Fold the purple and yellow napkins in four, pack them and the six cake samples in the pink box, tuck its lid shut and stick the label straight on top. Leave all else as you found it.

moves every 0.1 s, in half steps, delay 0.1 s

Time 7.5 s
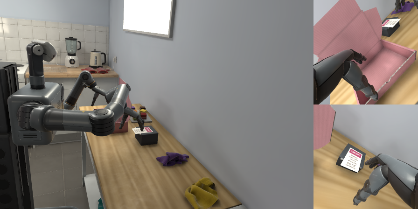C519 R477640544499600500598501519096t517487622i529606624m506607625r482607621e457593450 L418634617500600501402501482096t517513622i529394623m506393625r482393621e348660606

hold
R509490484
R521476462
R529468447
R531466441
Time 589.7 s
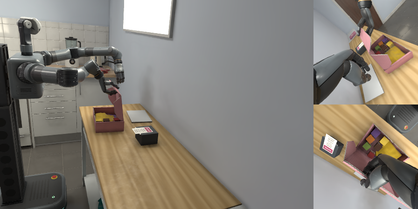C519 R442606613592525531476597492011t517532623i525559624m506561624r486558621e400567517 L436605678509600504465500594009t517466623i525441625m506441624r486440621e340562709

R502508499504500485500t501503500r500502501
R502506499506500487500t501507499i500498500m500499500r500499500
R502506499503500491500t501509498i500497499m500499499
Rt501507498
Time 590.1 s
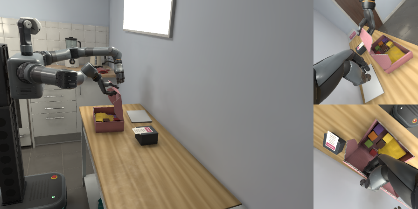C519 R442606613593515532486599495012t517532623i525560624m506561624r486559621e399569516 L436605678509600504465500594009t517466623i525441625m506441624r486440621e340562709

Rt500504499
Rr500498499
Rt500504499i500496499
R502504499503500493500m500499500
R502506499504500488500r500499500
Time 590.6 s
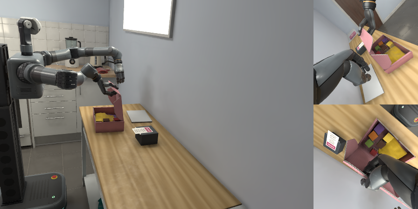C519 R442606613594514532487599495008t517535622i525559624m506560623r486558621e399569515 L436605678509600504465500594009t517466623i525441625m506441624r486440621e340562709

R503508501505500482500
R503510501506502479500
R504510499507502478500t500502500
R504510499508500476500i500497499
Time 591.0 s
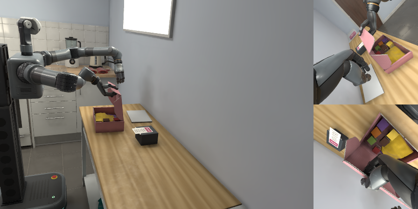C519 R442607613595501532500600499007t517536622i525558624m506560624r487557621e399573515 L436605678509600504465500594009t517466623i525441625m506441624r486440621e340562709

R504510499508500473500
R504512499510500472500i500498499
R506512501510500472500t501502499m500501500
R508512502510500472500t501502500
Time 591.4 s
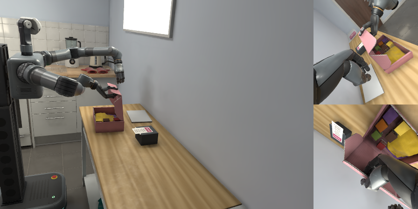C519 R442608613593481532518598506008t517534622i525559624m506560624r487557621e399578515 L436605678509600504465500594009t517466623i525441625m506441624r486440621e340562709

R508512502510500472500i500498500
R507512500508500473500t500504499i500497499
R508512502507502471500t500506498m500499500e504522509
R510514501509502470500i500496499m500498500
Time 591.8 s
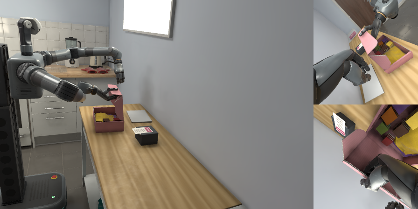C519 R443609614587461530537592513009t517534622i525558624m506560624r487557621e398584516 L436605678509600504465500594009t517466623i525441625m506441624r486440621e340562709

R511512502510500472500t500504499
R508512502510500472500
R508512502508500473500r500499500
R508512502508500473500t500502500
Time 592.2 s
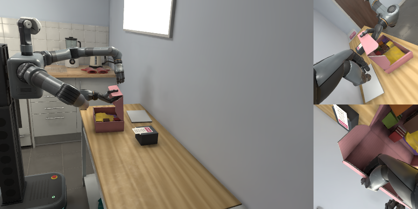C519 R444610614577442526555581519005t517536622i524557624m506557623r487557621e399589519 L436605678509600504465500594009t517466623i525441625m506441624r486440621e340562709

R508510502509500474500t500501500m500502501
R508510502509500477500t500500501i500499499m500503501
R508510502506502479500t500499501i500499500
R507508500505502482500t500499500i500501500m500504501
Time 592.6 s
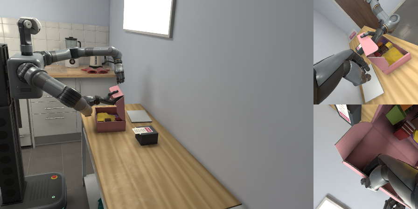C519 R445611614566428523568569523006t517535623i524557624m506557623r487556621e399594522 L436605678509600504465500594009t517466623i525441625m506441624r486440621e340562709

R506508501506500484500t500499500
R506508501504500485500
hold
Rt500504499i500498500
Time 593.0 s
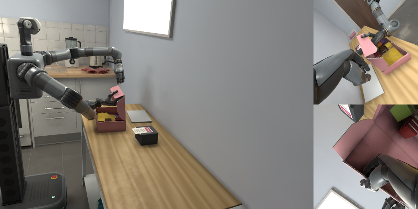C519 R446612615557421520575561526011t517531623i525559624m506559623r487557621e400597525 L436605678509600504465500594009t517466623i525441625m506441624r486440621e340562709

Rt501505499
Rt501506499m500502501
Rt500504500 Li500499500
R502496499497502507500t500501500i500499500m500501500 L502502499498498501500
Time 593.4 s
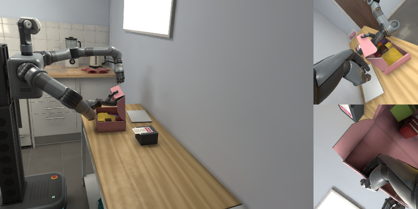C519 R446612615557421520575561526009t517533623i525559624m506559624r487557621e400597525 L436605678509600504465500594009t517466623i525441625m506441624r486440621e340562709

R502490499496502515500t500498500i500500499m500499500 L503502501499496503500t500501500i500498500m500499500r500499500
R501486497493500519500t500498500i500501500m500500499r500501500e500478486 L503500501499496503500i500499500
R498484497493500519500t500500499i500499500m500499500r500499500e502472484 L500500500499496503500t500502500i500499500m500498500r500498500
R498482497493502519500t500501500i500500501m500500499r500501500 L499500498499496503500i500499500
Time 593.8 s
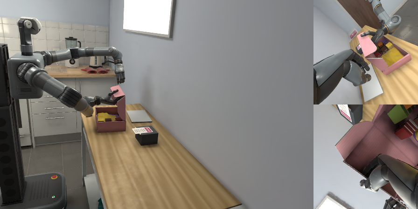C519 R446611614566429523567570522014t517530624i525560624m506560624r487557621e400594522 L436605678507600503462500593011t517467623i525440625m506440624r486440621e340562709

R497482499493502519500t500499500i500502500m500501500r500502500 L500500500499496503500t500502500i500498500m500498500r500498500
R497482499493500519500t500493500i501510499m500509500r499511500 L502500499498496501500
R497482499495500518500t500498500i501506499m500505500r499510500 L502502499499496503500t500502500i500498500m500498500r500498500
R500484500497500517500t500494499i501510499m500509500r499512499 L500502500501494504500
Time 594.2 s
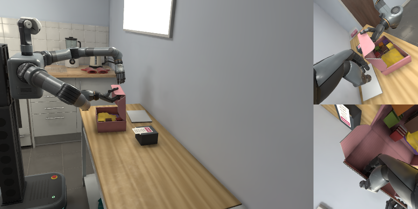C519 R446608614577441527556581518024t517525624i525566624m506566624r486563621e399589519 L436605678505600502459500591014t517469623i525438625m506438624r486438621e340562709

R503488498497500514500t500496500i500505500r500505500 L502502499499492506500t500502500i500498500m500498500r500498500
R503488498496500512500t500490499i501508500m500511500r499507500 L502502499499490506500t500502500i500498500m500498500r500498500
R502490499495500511500i500502501m500504501r500503500 L502502499499490506500t500502500i500498500m500498500r500498500
R501490497495502511500t500490500i501506501m500506501r499508500 L502502499499490506500t500503500i500497500m500497500r500497500
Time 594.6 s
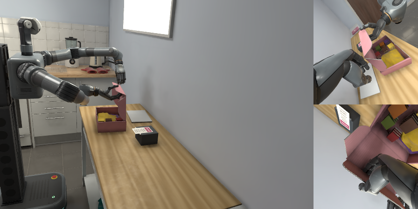C519 R446605614582451528547587515040t517518623i526574624m506575624r485572621e399586517 L437606678500600502454498589019t517471623i525436625m506436624r486435621e341562708

R501488497496502512500t500497500i500503500m500501500r500505500 L503504501499490506500
R502488499496500512500t500497501i501506500m500505500r499507500 L503504501499492506500t500503500i500497500m500497500r500497500
R502488499496500512500t500502501i500503500m500502500r500502500 L502502499497492507500
R502488499496500512500t500497500i501506500m500506500r500505500 L502502499497490507500t500503500i500497500m500497500r500497500
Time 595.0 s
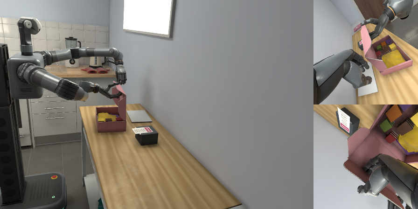C519 R447603614587459529539591512050t517512623i526579625m506579625r485579621e399582516 L437607678496600501448497585025t517474623i525433625m506433624r486432621e342561708

R502488499496500512500t501500500i500502500m500502500r500502500 L503504501499490506500i500498500r500498500
R503488498496500512500t500495500i501506500m500506500r499506500 L503504501499490506500t500503500i500497500m500497500r500497500
R501488497496500512500t500499500i500501500m500501500r500502500 L502502499499490506500
R501490487496500515500t500497500i500503500m500503500r500503500 L503504498498490508500t500503500i500497500m500497500r500497500
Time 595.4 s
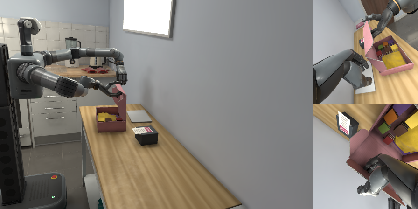C519 R447601613590468530530595510057t517510624i527584625m506584625r484584621e399579515 L437607678491600499441496581031t516476623i526430625m506430624r485429621e343561707

R502490474495500518500 L505508497498488508500
R502490470493500519500 L504510495498486508500t500504500i500497500m500497500r500497500e506494494
R501492468492500520500 L502508496498486508500t500502500r500499500
R502492470493500522500 L503506498498486508500t500504500i500497500m500497500r500497500
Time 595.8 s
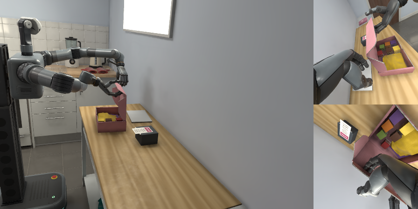C519 R448600608593482532517598505061t517508624i527585625m506586625r484585621e396573510 L438609677485599497434493575037t516480623i526427625m506427625r485426621e344561706

R502492470494500521500i500499500m500499500 L505510497497486509500t500502500r500498500
R503492469494500521500 L505510497497486509500t500504500i500496500m500496500r500496500
R505492468492498520500t500503500i500498500m500498500r500498500 L504510495498486508500t500502500i500498500m500498500r500498500
R504496466494496521500t500504500i500499500m500499500r500497500 L504508495498488508500t501504500i500497500m500497500r500497500
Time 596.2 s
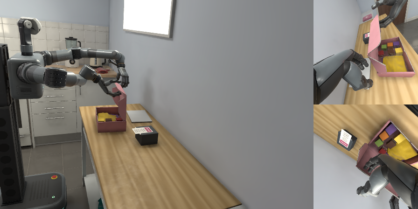C519 R448599601595499533501600500060t517508623i527585625m506585625r484585621e390566504 L439611676479597493427489568043t516483623i526423625m506423625r485423621e346561704

R507500464497494521500t500509500i500496500m500498500r500495500 L503508493498488508500t501502500m500499500
R511502462497490521500t500503500m500496500 L503510493500488507500t500503500i500497500m500497500r500497500
R509502460500490522500t500506500i500496500m500497500r500495500 L503510493499490506500m500498500
R509504460500492522500t499500500i500499500r500499500 L503508493497490507500t500503500i500497500m500497500r500497500
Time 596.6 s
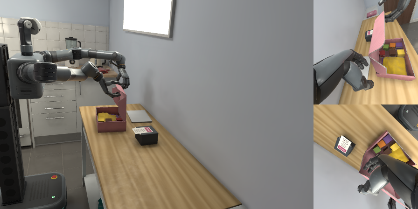C519 R450599594591515538485599497051t517514624i527581625m506582625r484581621e382559497 L440613675474596490422485561049t517486623i526421625m506421625r485421621e347561703

R511502462499490520500t500503500i500495500m500495500r500496500 L503508493497490507500t500502500i500499500
R511502462497490521500t500502500m500495500r500496500 L504510495497490507500t500503500i500497500m500497500r500497500
R511504462497492521500t500504500i500495500m500495500r500495500 L504510495500488507500t500502500i500498500m500498500
R511504462498492523500t500504500i500496500m500495500r500496500 L503510493500488507500t500503500i500497500m500497500r500497500
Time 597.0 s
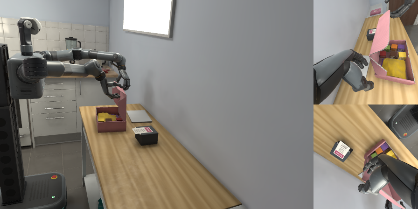C519 R452600585585529544470595495044t517517624i526577625m506577625r485576621e374554493 L440615673470594486418482555054t517488623i527418625m506418625r484418621e348562702

R511504462500490522500t500505500m500498500r500495500 L503508493497490507500
R507518471502490518500t501500500m500498500r500499500 L502508492499492506500m500499500r500499500
R504536481506492516500t500504500i500495500m500495500r500495500 L502506489499494503500
R502544484507492514500t500504500i500495500r500495500 L504506488499496503500
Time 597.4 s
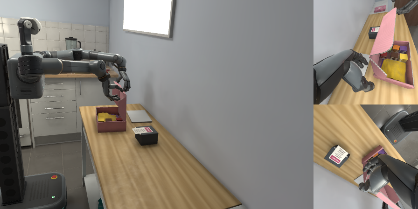C519 R453604578577540550457590494037t517520624i526574625m506574625r485572621e370552491 L441617672466593483415478549058t517490623i527416625m506416625r484416621e349563701

R503544486507492514500t500506500i499495500m500495500 L502508489498496504500
R503544486507492514500i499495500m500495500r500495500 L502506489499494503500
R503544486506494513500t500506500i499495500m500495500r500495500 L502506489499494503500e506492494
R503544486506494513500t500504500i499494500m500495500r500495500 L502506489499496503500
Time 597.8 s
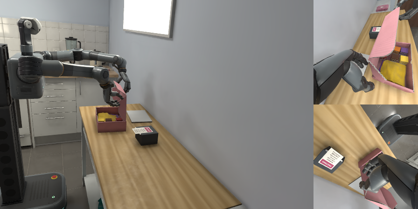C519 R453614575569545557448585496025t517526624i525567625m506567625r486566621e370553491 L441618669465592481414477546059t517491623i527416625m506416625r484416621e350563700

R503544486507492514500t500504500i499494500m500495500r500495500 L504504488499496503500
R504542485507492514500t500504500i499494500m500495500r500495500 L504504488499494503500
R503542486506492513500t500505500i499494500m500495500r500495500 L502506489499494503500
R502526492504496509500t500505500m500495500 L500504493499498503500
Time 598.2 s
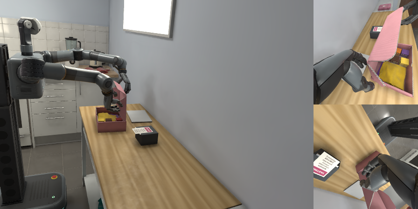C519 R454623572561548563440580498013t517531624i525560625m506561625r486560621e372555491 L442619666464591479413475542059t517491623i527416625m506416625r484416621e352562698

R499508496502498503500t500505500
Rt500505498i500496498m500498499
Rt500502500i500500499m500499500
Ri500501500 Lt500499500i500501500m500501500r500501500
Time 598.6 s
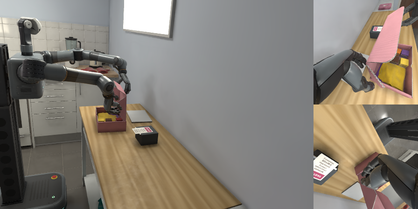C519 R454626572558548565438578498003t517537623i524555624m506557624r486558621e373556492 L442620666463590479413474542059t517491623i527416625m506416625r484416621e352563697

R503496505 L498500497502502499500t500495500i500502500
R507494507500502500500 L494500494503504498500t500498500m500502500r500502500
R508492509 L493500493503504498500t500497500m500501500r500502500
R508492509 L493500493503504498500t501493500i500504500m500503500r500504500
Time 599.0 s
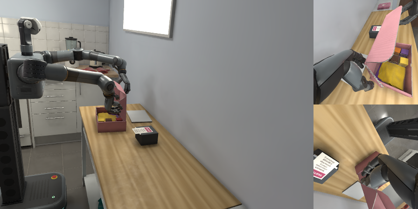C519 R455625573559548565438578498004t517536624i524557625m506557625r486558621e374556492 L441620665464591481414475543054t517488623i527418625m506417625r484417621e352562698

R509492511498502501500 L493500493503506498500t501500500i500501500m500501500r500503500
R508492509 L491500494503506498500t500494500i500504500m500502500
R507494510e506494506 L489502495503500498500t500502500i500501500m500502500
R502496511 L487504494502494496500i500500499
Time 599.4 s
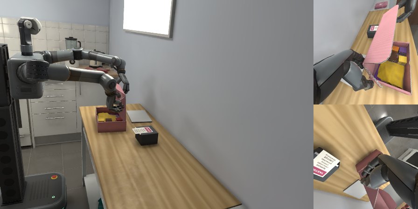C519 R457623575559549564437578498004t517537624i524557625m506557625r486558621e376557493 L440620664465592484415475546048t517484624i527420625m506419625r484420621e351561699

R499494513 L484504494502490496500i500501500
R498496511 L484504494502490496500
R501496512 L486504493504492495500
R501498512 L486504493504492495500t500499500r500502500
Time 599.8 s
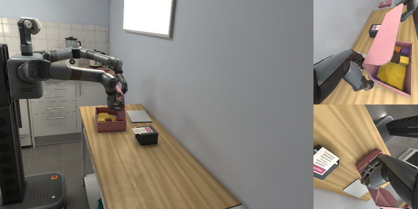C519 R457622577559549564437578498004t517537624i524557625m506557625r486558621e377556494 L437621663469594484411477539049t517486624i527421625m506420625r484420621e347559703

R494500509 L486502493501488494500t500499500r500501500
R486504507 L486504493499484496500
R480506506 L488506493499482496500
R481506503 L488506493499480496500t500499500r500501500
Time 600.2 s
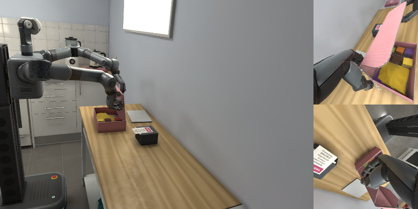C519 R455623579559549564437578498004t517537624i524557625m506557625r487557621e378556495 L434622661474595482406480529049t517486623i526421625m506420625r485421621e342556706

R481508503 L490504492501480494500m500501500r500499500e483478507
R482508505 L488504493501482494500m500501500r500501500e484478506
R484506506 L488504493501482494500i500501500r500499500e486482504
R484506506 L487506492501482494500r500501500
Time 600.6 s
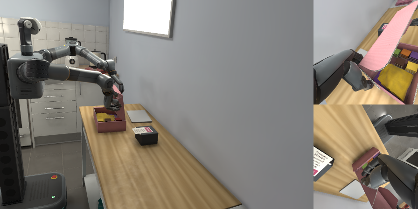C519 R451624580559549564437578498004t517537624i524557625m506557625r487557621e376556494 L432623660481596479402484515048t516485623i526421625m506421625r485421621e338552708

R484508506 L489508491502482496500
R486508504 L490508492502482496500
R486508504 L490506492501482494500t501499500i500501500m500501500
R486508504 L490506492501482494500
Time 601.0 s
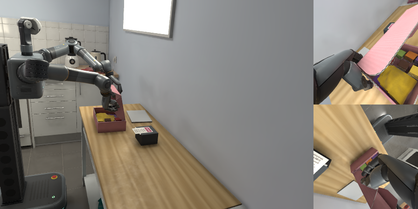C519 R448626581559549564437578498004t517537624i524557625m506557625r487557621e375556493 L431624658488597479401488501048t516485623i526421625m506421625r485422621e336550709

R485510503 L488510493501488494500
R486512497 L487512494502494492500t502500500m500499500r500499500
R488514496r500501501 L485514496503498491500m500499500
R488516496 L485514496503498491500i500501500e491506508
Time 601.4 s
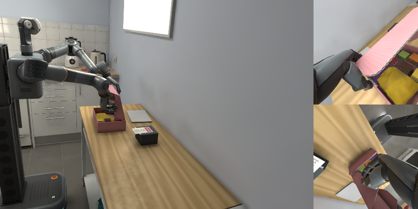C519 R445628581559549564437578498004t517537624i524557625m506557625r487557621e374556492 L428626657495598479400494493048t516485623i527421625m506422625r485422621e334550711

R488514496 L488514496503498491500
R489514495r500501500 L487516494503500491500m500499500r500499500
R488514496 L487514494503500491500
R488514496r500500499 L488512496502500492500
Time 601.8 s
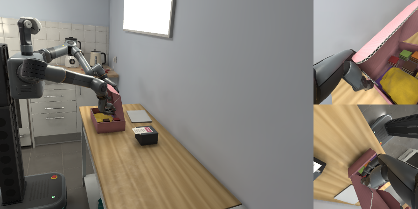C519 R443632581559549564437578498004t517536624i524557625m506557625r486558621e373556492 L426629656503598482400501492049t517486623i527420625m506421625r485421621e331552713

R493508497 L492510498502500496500t501500501
hold
R500500500
L499504498500500500500
Lt500499500
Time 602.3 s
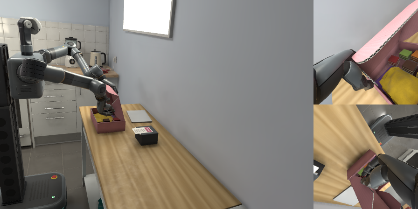C519 R441633580559549564437578498004t517537624i524557625m506557625r486557621e373556491 L425630656506598483400504492050t517486624i527420625m506420625r484420621e330554714

hold
R501500497t499500500 Lt500499499i500503499
R506496487
R509492474 L500502500
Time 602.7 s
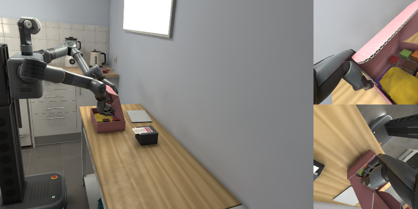C519 R441633580559549564437578498004t517537624i524557625m506557625r486558621e372556491 L425630656506598483400505492050t517486624i527420625m506420625r484420621e330555714

R512490468 L500500500500500500500
R513488465 Li500503500
R513488465502498499500
R513488470 L500500500i500502501
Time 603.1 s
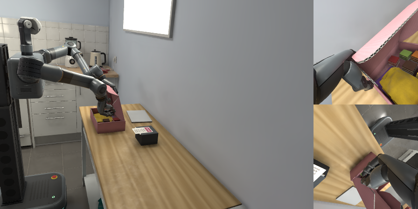C519 R444631574559549564437578498004t516537624i524557625m506557625r486558621e369554490 L425630656506598483400505492050t517486623i527421624m506420625r484420621e330555714

R517486486
R523482506
R528482517
R531480518
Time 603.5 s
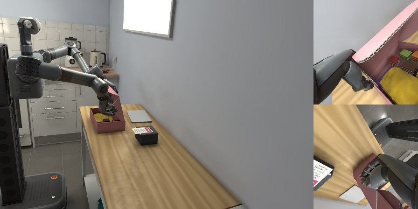C519 R447628570559548565438578498004t516537624i524557625m506557625r486558621e369554490 L425630656506598483400505492050t517487623i526421625m506420625r484420621e330555714

R528480517 Lt501498500
R526482517
R509488518 L499502498496498498500
R492496517 L499502498493498497500
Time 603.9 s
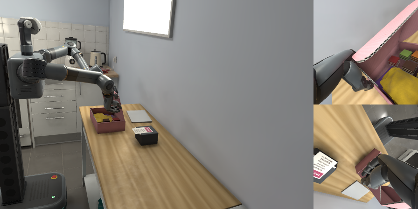C519 R454624574559549565437578498004t516537624i524557625m506557625r486558621e374555492 L425630656506598483400504492049t517486623i526421625m506420625r484420621e330555714

R481502515 L497502499492498498500i500501499
R481504515 L497504499492496498500i500500499
R479506516r500500501 L499504498492496498500
R479506516 L499502498492498498500
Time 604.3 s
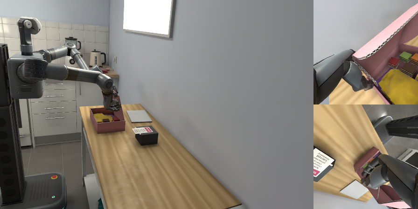C519 R451624578559548564438578498004t516537624i524557625m506557625r486557620e374555493 L425631656508597477401505489049t517486623i526421624m506420625r484420621e328557716

R481504515 L499502498492498498500
R481504515 L498502497492496498500t501500501
R484508508 L496506498495498496500i500501501
R486512500 L493508497498500494500t501501501i500500501r500499500
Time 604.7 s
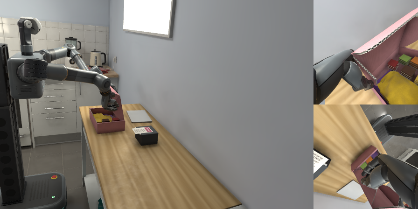C519 R447625581559548564438578498004t516537624i524557625m506557625r487557621e374555492 L424631656509595471401506487049t517485623i527420624m506420625r484420621e327559717

R489512495 L492510496498500494500
R489512495 L492512496499498496500m500499500
R489514495r500502500 L492512496499498496500e497512502
R489514495 L492512496501500494500t500500499r500499500
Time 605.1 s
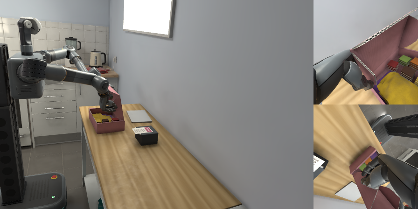C519 R445628581559548565438578498004t516537624i524557625m506557625r487557621e373555492 L423633655513595471401509486051t517487624i527419625m506420625r484420621e325563719

R489512495 L491512497501500494500
R488512496 L491510497499500496500t500501499m500499500
R487514494 L492510496499500496500
R488514493r500499500 L493512497500500493500i500501499
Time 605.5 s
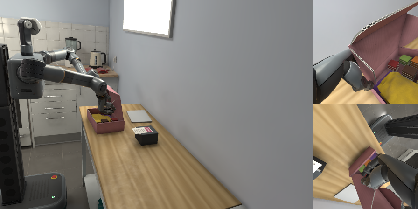C519 R442630580559548565438578498004t516537624i524557625m506557625r486558621e372556491 L421635654517594471402513486052t517488623i527419625m506419625r484419621e324566720

R491514494 L493512497
R489512495 L492510496499498496500
R493508497 L495506496
hold
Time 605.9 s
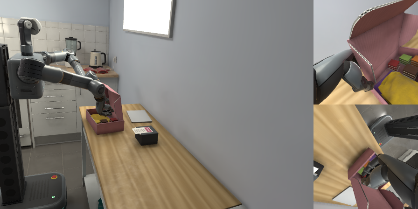C519 R440633579559548565438578498004t516536624i524557625m506557625r486557621e370556490 L420638654521593471403517485054t517489623i527419624m506419625r484419621e322570721

hold
hold
R504496492 L496496512501502497500t501502501i500497501m500497500r500497500
R507494486 L492492524501504494500
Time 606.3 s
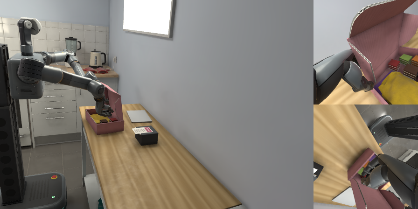C519 R440634579559549565438578498004t516536624i524557625m506557625r487557621e370556490 L420638654521593471403518485054t517489623i527419624m506419625r484419621e322571721

R508494483 L489490527501506494500t501505500i501494500m500495500r500495500
R508494483 L489488527t500503500i500497500m500498500r500497500
R508494483 L490488528501504497500t500505500i500496500m500495500r500495500
R509494482 L492488527501506494500t499503500m500497500r500497500
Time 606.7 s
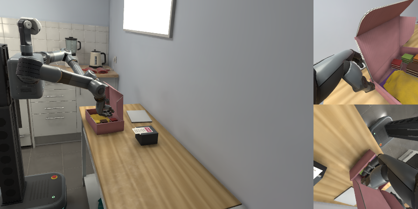C519 R441633575559548565438578498004t516536624i524557625m506557625r487557621e369555490 L418635660523593470403521489063t517493624i527413625m506414625r484414621e316569723

R511494483497498499500 L491482523502510489500t500505500i500496500m500494500r500495500
R509492489494496499500 L489474519503516483500t500503500m500497500
R509492489494496499500 L489472519505518482500t500505500i500495500m500495500r500495500
R509492489496496501500 L489472519505518482500
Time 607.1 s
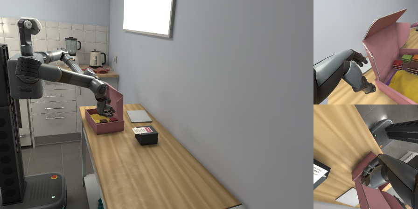C519 R444631572558550565438578495004t516536624i524557625m506557625r487557621e368554490 L416631664529591470405530499072t517498624i528410625m506409625r483409621e308569724

R511494488496496501500 L489472517502518482500t500505500i500495500m500495500r500495500
R509494489494498499500 L489472517502518482500
R511492488494498499500 L488472518505518482500t500505500i500495500m500495500r500495500
R509490489496496501500 L489472517505518482500
